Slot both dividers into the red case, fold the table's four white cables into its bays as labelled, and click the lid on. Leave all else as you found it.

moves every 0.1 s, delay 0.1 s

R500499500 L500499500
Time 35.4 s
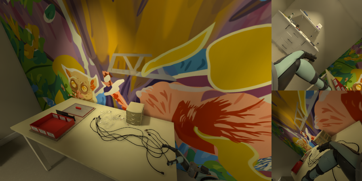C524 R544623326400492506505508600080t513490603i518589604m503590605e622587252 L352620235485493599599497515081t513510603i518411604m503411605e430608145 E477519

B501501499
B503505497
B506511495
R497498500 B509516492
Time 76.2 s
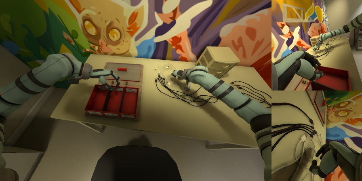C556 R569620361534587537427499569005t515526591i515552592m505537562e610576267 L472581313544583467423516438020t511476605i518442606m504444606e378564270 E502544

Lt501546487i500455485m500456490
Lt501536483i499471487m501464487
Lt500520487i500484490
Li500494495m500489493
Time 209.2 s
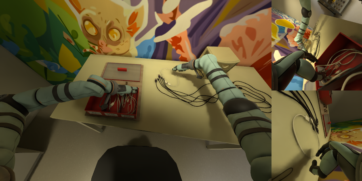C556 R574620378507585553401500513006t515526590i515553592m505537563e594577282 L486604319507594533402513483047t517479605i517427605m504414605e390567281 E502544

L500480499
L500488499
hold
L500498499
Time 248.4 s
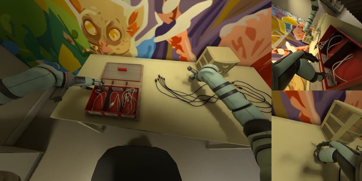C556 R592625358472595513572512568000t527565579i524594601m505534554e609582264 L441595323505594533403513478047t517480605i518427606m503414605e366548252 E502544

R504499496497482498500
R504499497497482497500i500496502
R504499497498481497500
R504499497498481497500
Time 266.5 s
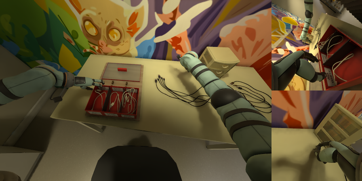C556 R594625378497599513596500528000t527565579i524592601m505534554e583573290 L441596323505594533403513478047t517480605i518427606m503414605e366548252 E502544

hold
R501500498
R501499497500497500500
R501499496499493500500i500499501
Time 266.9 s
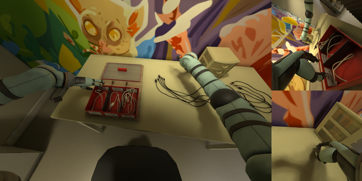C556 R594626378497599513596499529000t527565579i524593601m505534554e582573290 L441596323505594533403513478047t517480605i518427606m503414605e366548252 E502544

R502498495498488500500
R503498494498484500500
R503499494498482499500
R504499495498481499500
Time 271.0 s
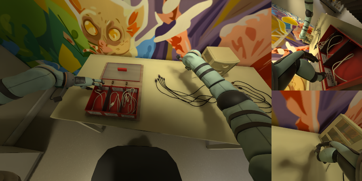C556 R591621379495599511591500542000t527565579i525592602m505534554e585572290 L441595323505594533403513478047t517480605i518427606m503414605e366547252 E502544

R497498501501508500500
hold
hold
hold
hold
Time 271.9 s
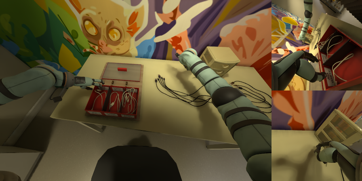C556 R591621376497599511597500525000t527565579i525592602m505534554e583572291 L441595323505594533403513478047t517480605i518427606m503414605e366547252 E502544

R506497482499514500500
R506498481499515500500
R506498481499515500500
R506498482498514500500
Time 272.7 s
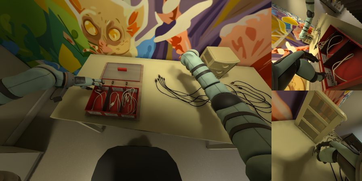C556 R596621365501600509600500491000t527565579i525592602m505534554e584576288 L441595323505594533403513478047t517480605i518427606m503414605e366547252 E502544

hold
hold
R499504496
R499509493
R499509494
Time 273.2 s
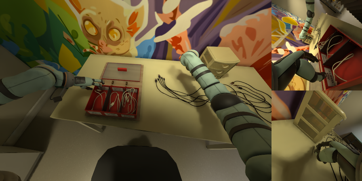C556 R596622364501600509600500490000t527565579i525592602m505534554e584577287 L441595323505594533403513478047t517480605i518427606m503414605e366547252 E502544

R500507497
R500505499
R499503501
R499500503
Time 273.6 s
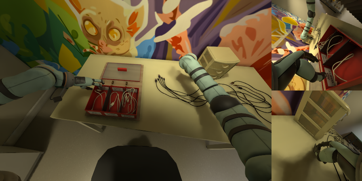C556 R595626363501600509600500490000t527565579i525592602m505534554e584579287 L441595323505594533403513478047t517480605i518427606m503414605e366547252 E502544

R499499504500499500500
R499499506500498500500i500499500
R499499507501498500500
R499498506501498500500
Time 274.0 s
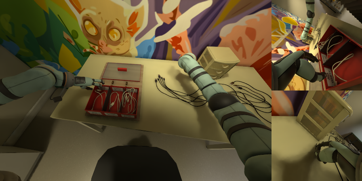C556 R595626366501600509600499492000t527565579i524593602m505534554e581576289 L441595323505594533403513478047t517480605i518427606m503414605e366548252 E502544

R499498506501498501500
R499499506501498501500
R499498505501498500500
hold
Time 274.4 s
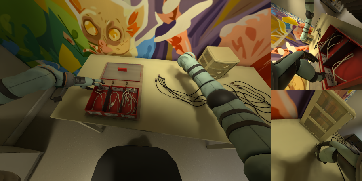C556 R594626369501599510600500495000t527565579i524593601m505534554e579574291 L441595323505594533403513478047t517480605i518427606m503414605e366547252 E502544

Ri501499501
hold
hold
hold
R500499499
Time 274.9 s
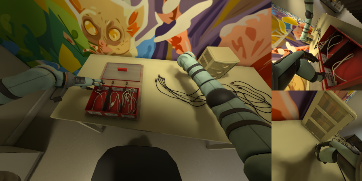C556 R594626370501599511600500495000t527565579i524592602m505534554e579574291 L441595323505594533403513478047t517480605i518427606m503414605e366547252 E502544

R501499498500499500500i500499500
R503499497500497500500
R504499496500493500500i500500499
R503500497500488498500
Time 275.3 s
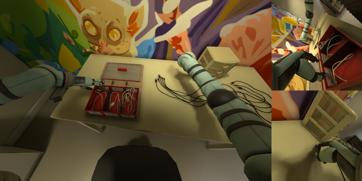C556 R595626369501599511600499499000t527565579i524591602m505534554e580574291 L441595323506594533403513478047t517480605i518427606m503414605e367547252 E502544

R503501498499484497500i500501500
R503500498499483497500
R503500498500483497500i500499501e517501491
R503501499500483497500i500499500
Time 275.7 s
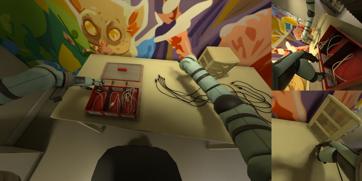C556 R596627369503599510597494522000t527565579i524593602m505534554e587577286 L441595323505594533403513479047t517480605i518427606m503414605e366547252 E502544

R503501499501484497500
R503501499501484497500
R504500500501483497500
R505500500501483497500
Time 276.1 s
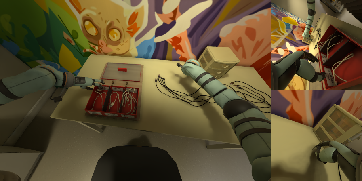C556 R597628369506599513588489546000t527565579i524592602m505534554e594578282 L441596323505594533403513479047t517480605i518427606m503414605e366548252 E502544

R504500500501483497500
R504499501500483499500
R505499501500484500500
R505499501500484500500e513491495
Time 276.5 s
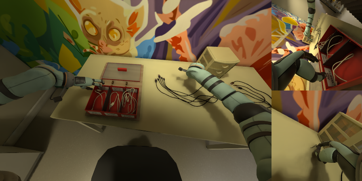C556 R599628370506599515573485567000t527565579i524592602m505534554e601576277 L441595323505594533403513479047t517480605i518427606m503414605e366548252 E502544

R503498501499487500500
R501498500i501499501
R500499500500498501500
Ri501500501
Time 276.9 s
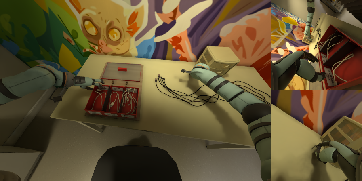C556 R600628371505599515562486577000t527565579i524592602m505534554e605573275 L441595323505594533403513478047t517480605i518427606m503414605e366547252 E502544

hold
R500499499i501501500
Ri500498500
Ri500497500
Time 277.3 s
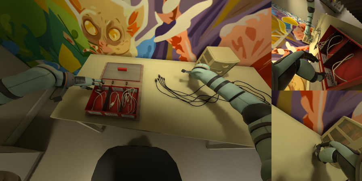C556 R600628371504599515562485577000t527565579i524593603m505534554e606573275 L441595323505594533403513478047t517480605i518427606m503414605e366547252 E502544

Ri500498500
Ri500500499
hold
hold
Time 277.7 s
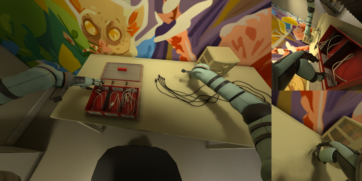C556 R600628371504599515562486577000t527565579i524592602m505534554e606573275 L441595323505594533403513478047t517480605i518427606m503414605e366547252 E502544

Ri500501500
hold
R500497499
R500494499i500499501
R500490499500501500500
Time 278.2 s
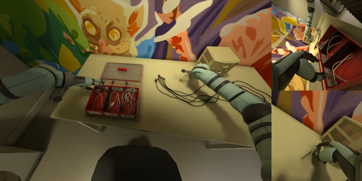C556 R600628371504599515562486577000t527565579i524593601m505534554e606573275 L441595323505594533403513478047t517480605i518427606m503414605e366547252 E502544

R497489498499505501500
R492489498498509502500
R487491498497514503500
R484494498497518503500
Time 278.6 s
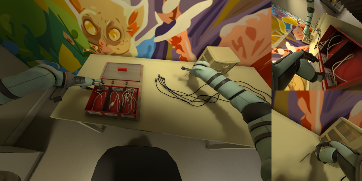C556 R598624370503599513568488573000t527565579i524592602m505534554e605572276 L441595323505594533403513478047t517480605i518427606m503414605e366547252 E502544

R483495497496519503500
R483495497496520504500
R483495497496520504500
R483496497496519504500
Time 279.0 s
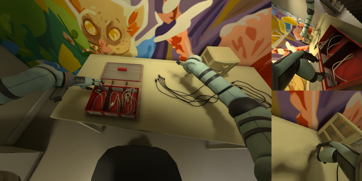C556 R591622369500600507586496551000t527565579i524592602m505534554e596574282 L441595323505594533403513478047t517480605i518427606m503414605e366547252 E502544

R483495497496519504500
R483495497496519503500
R485496497496517503500
R489496497497514503500
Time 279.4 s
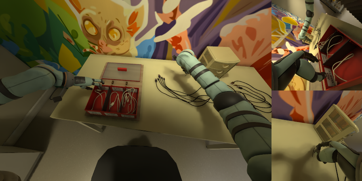C556 R584620368496600502597504524000t527565579i524592602m505534554e584574289 L441595323505594533403513478047t517480605i518427606m503414605e366547252 E502544

R494497497498507501500
R498498498499502500500
hold
hold
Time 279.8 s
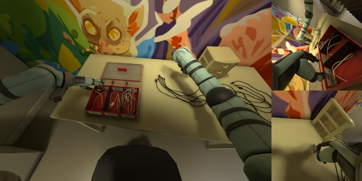C556 R580620368493600499599507511000t527565579i524592602m505534554e578573292 L441595323505594533403513478047t517480605i518427606m503414605e366547252 E502544

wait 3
R501498498
hold
hold
R501502498
R501505499
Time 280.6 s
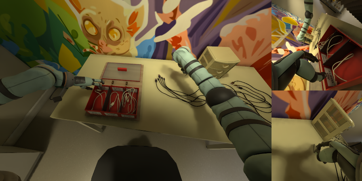C556 R580620368493600499599507511000t527565579i524592602m505534554e578573292 L441595323505594533403513478047t517480605i518427606m503414605e366547252 E502544

R500506500
R500505500
R500504499
R500502498
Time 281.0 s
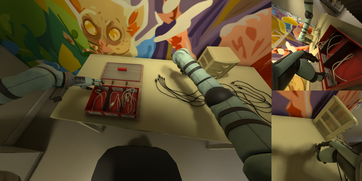C556 R581623368493600499599507511000t527565579i524592602m505534554e577573292 L441595323505594533403513478047t517480605i518427606m503414605e366547252 E502544

R500501498
R500500498
hold
R501499498
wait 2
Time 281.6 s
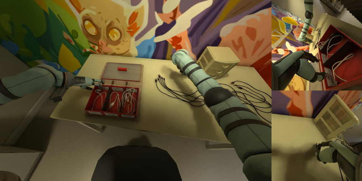C556 R580624368493600499599507511000t527565579i524592602m505534554e577573292 L441595323505594533403513478047t517480605i518427606m503414605e366547252 E502544

hold
R500499498
hold
hold
R501500499i499499499
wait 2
R500499498
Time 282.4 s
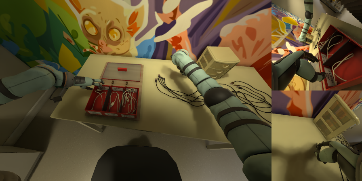C556 R581625369494600499599507511000t527565579i524592601m505534554e577573292 L441595323505594533403513478047t517480605i518427606m503414605e366547252 E502544

Ri500499501
Ri500498501
hold
Ri500499501
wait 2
R502500498500498500500i500499501
R503500498500495500500e507498498
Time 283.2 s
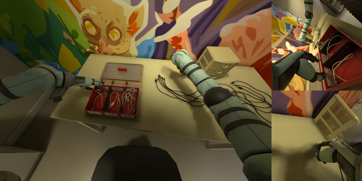C556 R581625368494600499599506512000t527565579i524592602m505534554e577574292 L441595323505594533403513478047t517480605i518427606m503414605e367547252 E502544

R505500498500491501500
R506500498500487501500
R507500499500486501500
R508500499500486501500i501501500
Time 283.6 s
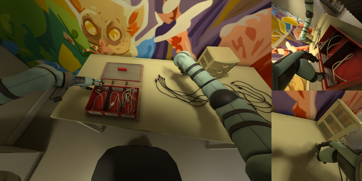C556 R583625368494600499596506527000t527565579i523591603m505534554e582574290 L441595323506594533403513479047t517480605i518427606m503414605e367547252 E502544

R508500499500486501500
R508500499499486501500
R509500500499486501500i501499500
R509500500500486501500
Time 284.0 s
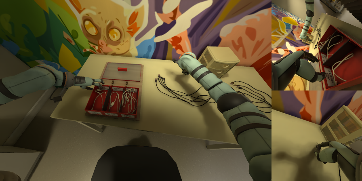C556 R586625368495600497589506546000t527565579i524592603m505534554e589575287 L441595323506594533403513479047t517480605i518427606m503414605e367547252 E502544

R509500500500486501500
R510500500500486501500i501501499
R510500500500486500500i501502499
R510500501499486500500i501503499
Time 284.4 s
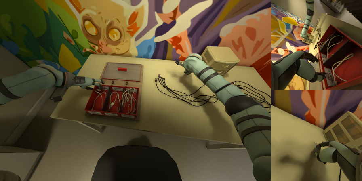C556 R589625369495600497577506563000t527565579i524590603m505534554e595574284 L441595323506594533403513479047t517480605i518427606m503414605e366547252 E502544

R510500502499486501500i500503499
R510499501500486501500
R510499501500487500500
R510500502500487500500
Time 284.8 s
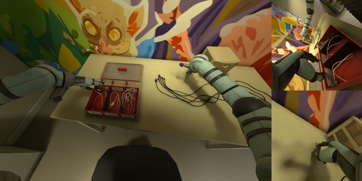C556 R593625370496600495562506578000t527565579i525593602m505534554e599573281 L441595323505594533403513479047t517480605i518427606m503414605e366547252 E502544

R510499502500486501500
R510499502500486501500
R510499503500487500500
R510499503500487500500
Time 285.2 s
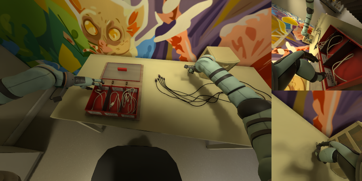C556 R598625371497600495544506589000t527565579i525593602m505534554e602572279 L441595323505594533403513479047t517480605i518427606m503414605e366547252 E502544

R508499503500490500500i499500500
R505499501500494500500
R502499500500497500500
hold
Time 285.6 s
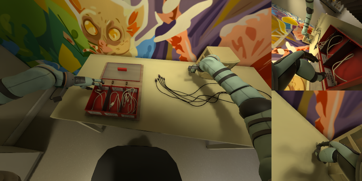C556 R600625372498600494532506594000t527565579i524593602m505534554e603571279 L441595323505594533403513478047t517480605i518427606m503414605e366547252 E502544

hold
Ri500499500
R500498499
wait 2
R500497498
hold
R500497499i500500501
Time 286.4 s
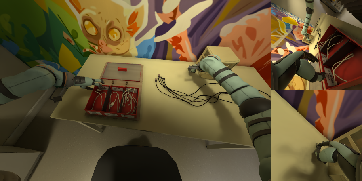C556 R600624372498600494532506595000t527565579i524592601m505534554e603570279 L441595323505594533403513478047t517480605i518427606m503414605e366547252 E502544

R500496499
R500494499
R500492498
R500489497
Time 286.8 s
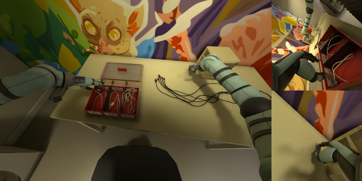C556 R600623372498600494532506595000t527565579i524593602m505534554e603570279 L441595323505594533403513478047t517480605i518427606m503414605e366547252 E502544

R499487495
R498485492
R498485491e508492496
R499490494
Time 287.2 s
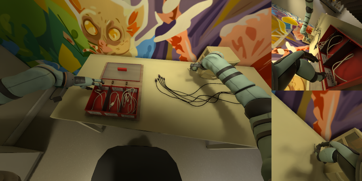C556 R600618370498600494532506595000t527565579i524592602m505534554e607567277 L441595323505594533403513479047t517480605i518427606m503414605e366547252 E502544

hold
R499498499
hold
hold
